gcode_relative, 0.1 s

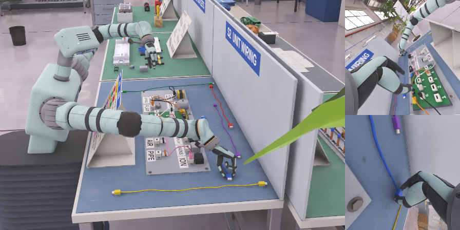R 744 -367 812, 0 -56 -83, 100 0 0, 6, tips 13 26 103, 14 54 105, 5 36 55. L 491 231 1056, 5 -21 -98, -35 91 -22, 20, tips 13 -17 105, 13 -62 105, 5 -37 63. Base. Camera 440 -1647 1660, 7 91 -42, 100 -8 -2

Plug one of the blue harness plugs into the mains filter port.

T1 G91 G1 X-1.6 Y2.4 Z15.1 A0.6 B1.0 C1.5 S0.4
T1 M100 (middle) 0.0 1.0 -1.9
T2 G91 G1 X0.0 Y0.0 Z0.0 A0.0 B0.0 C0.0 S19.9
